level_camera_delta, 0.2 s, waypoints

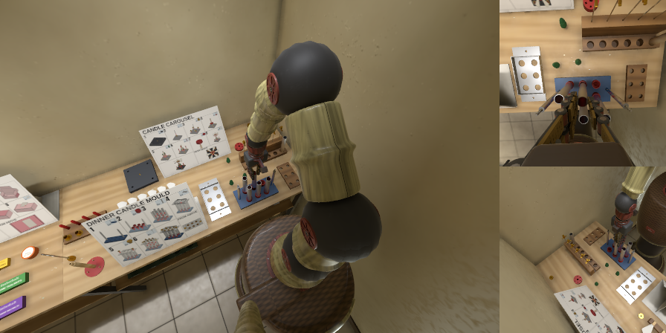R 26 850 455, 0 100 1, 90 0 43, 22. Base. Camera 1853, 0 87 50, 100 0 0

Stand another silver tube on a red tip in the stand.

R499507501500500500492
